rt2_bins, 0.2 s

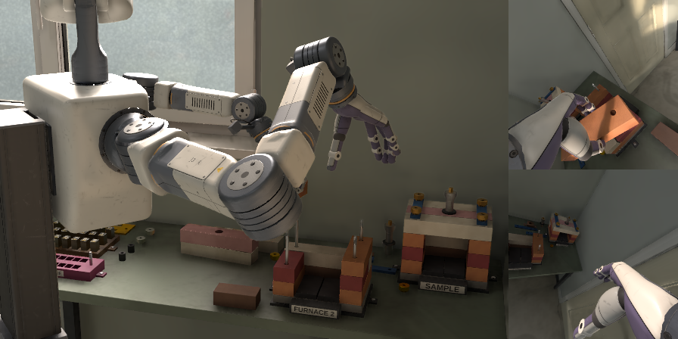R 420 -381 491, 0 0 -100, 100 0 0, 96, tips 15 -12 123, 21 106 124, 4 106 125, -13 107 122, -28 104 102. L 556 68 276, 0 -1 -100, -48 88 -1, 48, tips 14 -16 124, 24 -78 125, 6 -79 125, -10 -43 56, -22 -42 51. Base. Camera -459 -1431 896, 50 81 -30, 85 -53 0

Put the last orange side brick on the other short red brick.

0 128 128 128 128 128 128 0 128 128 128 128 128 128 128 128 128 128 128 128 128 128 128 133 116 116 128 128 154 167 128 128 128 128 128 128 128 128 128 128 128 128 128 128 128 128 128 128
